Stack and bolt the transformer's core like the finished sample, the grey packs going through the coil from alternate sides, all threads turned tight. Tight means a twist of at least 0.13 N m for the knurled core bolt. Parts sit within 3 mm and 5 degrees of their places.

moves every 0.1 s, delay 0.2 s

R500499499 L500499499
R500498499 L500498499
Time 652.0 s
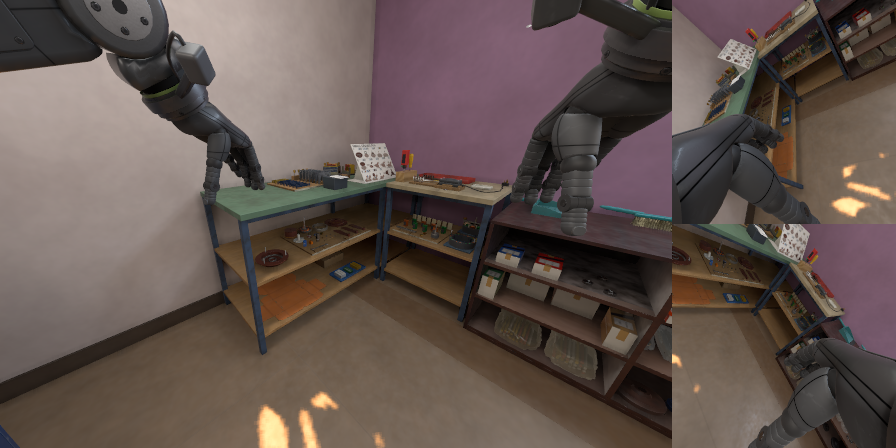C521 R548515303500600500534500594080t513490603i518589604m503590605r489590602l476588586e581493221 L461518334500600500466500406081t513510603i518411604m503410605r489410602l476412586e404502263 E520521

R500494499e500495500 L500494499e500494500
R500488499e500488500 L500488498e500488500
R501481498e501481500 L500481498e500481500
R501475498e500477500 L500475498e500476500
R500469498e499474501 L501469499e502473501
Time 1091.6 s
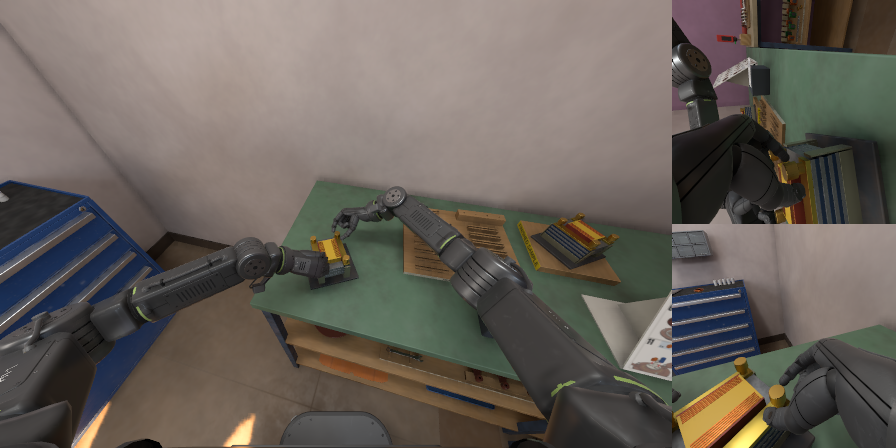C546 R500631367446570453435500576016t512519605i512560605m506537562r491534555l482533550e566590301 L487631338524571566406500535017t513481605i513440606m506463562r492467556l482467550e394593277 E500546

L502499498500485500500
L503499498501485500500
L502499499501485500500
L503500499501485500500
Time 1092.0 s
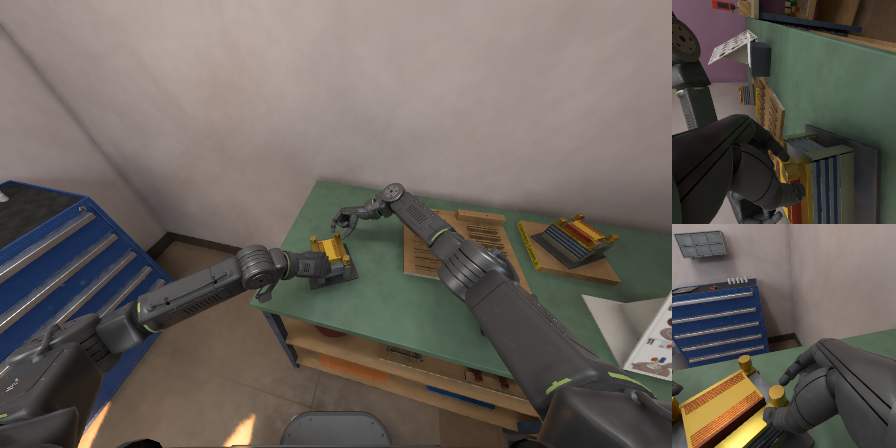C546 R500631367450570450429500571016t512519605i512560605m506537562r491534555l482533550e559587304 L487631338512571569402500518017t513481605i513440606m506463562r492467556l482467550e396598275 E500546

L503499499500484500500
L502499499500483500500
L502499499500483500500
L502499499501484500500
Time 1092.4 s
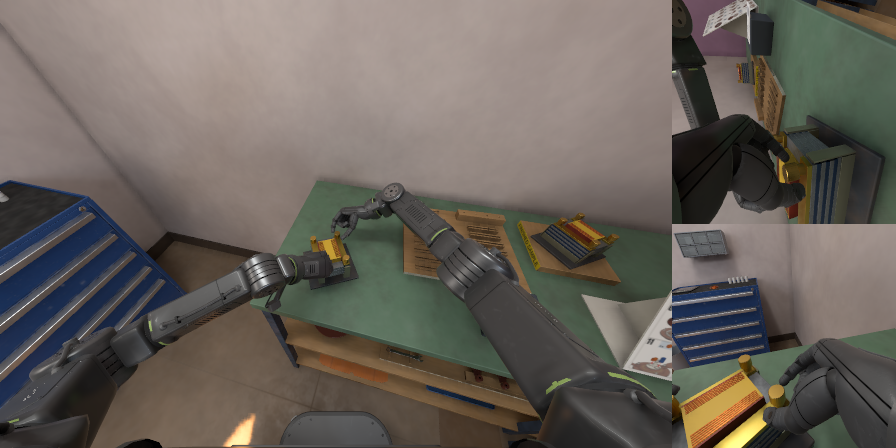C546 R500631367450570449429500571016t512519605i512560605m506537562r491534555l482533550e559587304 L487631338502571570400500502017t513481605i513440606m506463562r492467556l482467550e400605272 E500546

L502499499501485500500
L501499499500487501500
L501500499500490501500
L501500499500493500500
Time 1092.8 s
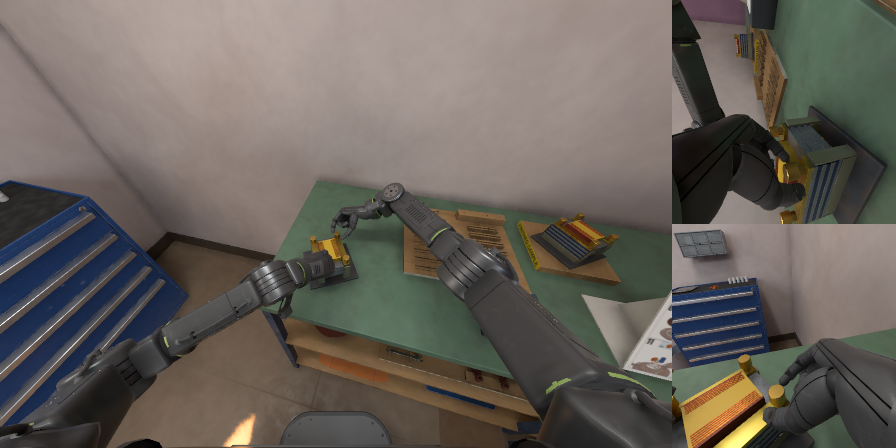C546 R500631368450570450429500571016t512519605i512560605m506537562r491534555l482533550e559587304 L487631338487571569402501481017t513481605i513440606m506463562r492467556l482467550e406611269 E500546

hold
L501499499
hold
hold
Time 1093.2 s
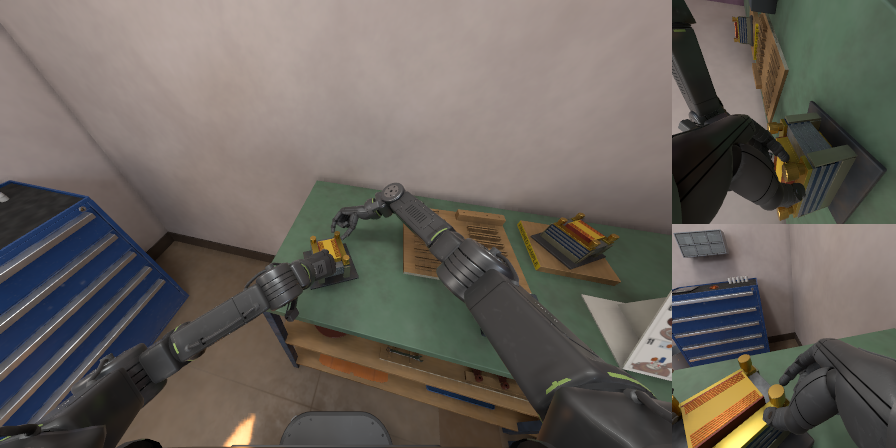C546 R500631368450570450429500571016t512519605i512560605m506537562r491534555l482533550e559587304 L487631338482571568404500473017t513481605i513440606m506463562r492467556l482467550e409614268 E500546

hold
Rt500504500i500498500 Lt500496500i500504500
Rt500506500i500496500 Lt500494500i500506500
Ri500496500 Lt500494500i500506500
Rt500505500i500496500 Lt500495500i500506500
Rt500505500i500496500 Lt500495500i501506500
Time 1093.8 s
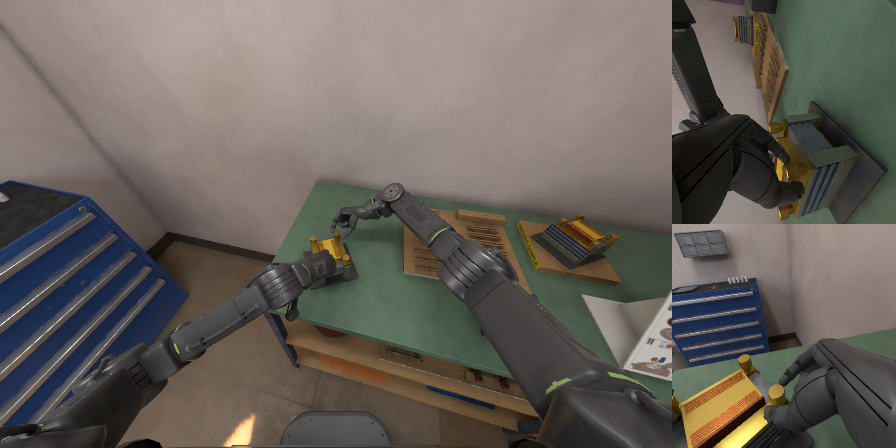C546 R500631367450570450429500571013t512522605i512558605m506537562r491534555l482533550e559587304 L487631338482571568404500473012t513478605i513443606m506463562r492467556l482467550e410614268 E500546

Rt500505500i500496500 Lt500499500i501506500
Rt500500499i500495500 Lt501488496i502512496r500500499
R500499498t501507498i501494499 Lt502476490i504523489m500500497r500500497l500500498
Rt502519493i503483494m500500498r500500498l500500499 Lt504467483i506530482
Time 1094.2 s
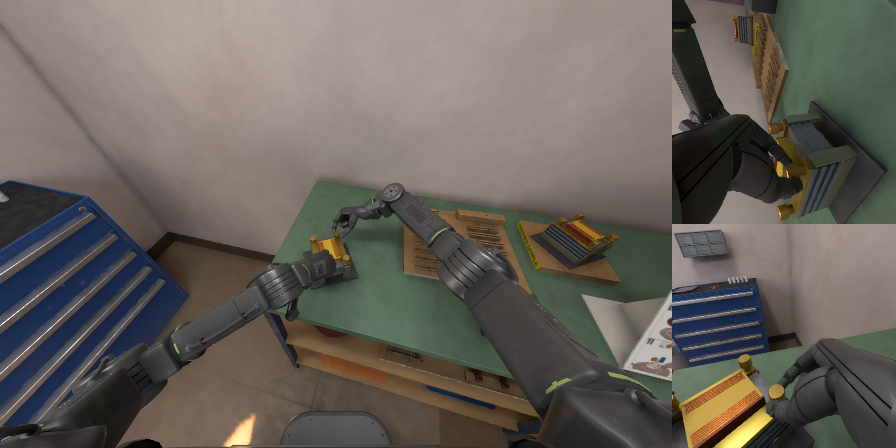C546 R500631368450570450429500571006t512527605i513554605m506537562r491534555l482533550e559587304 L487631338482571568404500473007t513475605i513448606m506463562r492467556l482467550e410614268 E500546

Rt503530487i505473487m500500497l500500498 Lt504468484l501500498
R500498498501501500500t504532484i506471485r500500497 L500499498i506530483m500500497r500500498l501499498
R500498498501503500500t504532484i506471484m500500497l501500498 L500499498500504501500r500500498
R501498497501506500500r500500498l501500498 L499499498501508501500m500500497r500500498l500500498
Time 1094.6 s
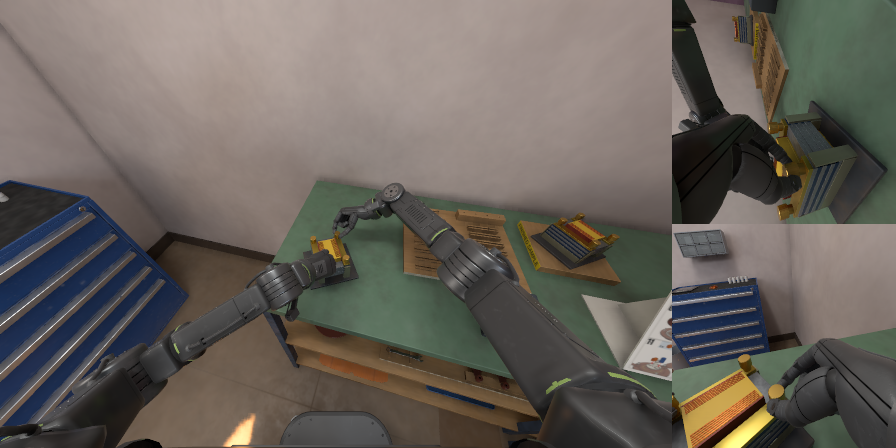C546 R500631367450570450429500571004t513528604i513552605m506537560r491534554l482533549e559587304 L487631338482571568404500473004t513473604i513450605m506463559r492467553l482467548e410614268 E500546

R501498497501509500500m500500497r500500498 L498499498501513501500m500500497r500500498l500500498
R501498497501510500500r500500498l500500498 L498499498500514500500
R501498497500511500500e521506492 L498499498500515500500m500500498r500500498l500500498
R501498497500512501500t506531484m500500498r500500498l500500498 L498499498500515500500
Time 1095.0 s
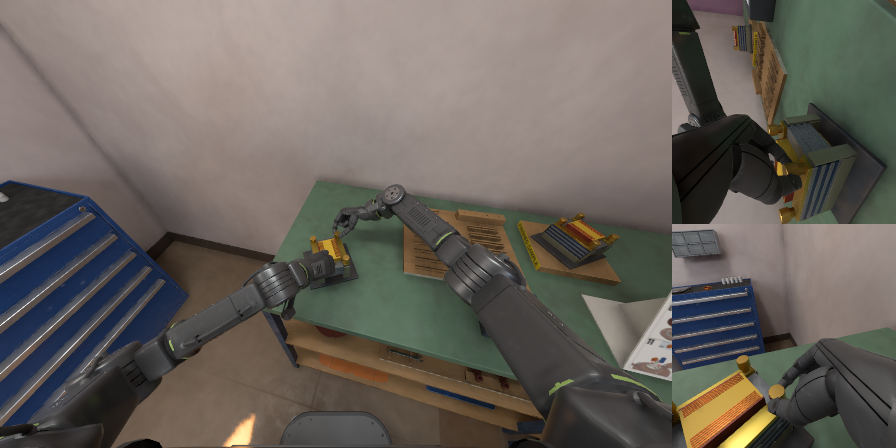C546 R500631367447571453433500574003t512529604i513552605m506537557r491534552l483533546e564589302 L487631338486570570402500481004t513472604i513449605m506463556r492467551l482466545e407612268 E500546

R501499497500513501500 L498499498500516500500t502470485m500499498r499499498l500499499
R501499497500513501500 L499499498500515500500
R501499497500513500500m500501498r500501498l500501499 L499499499500514500500
R501499497500513500500 L499500499499514500500
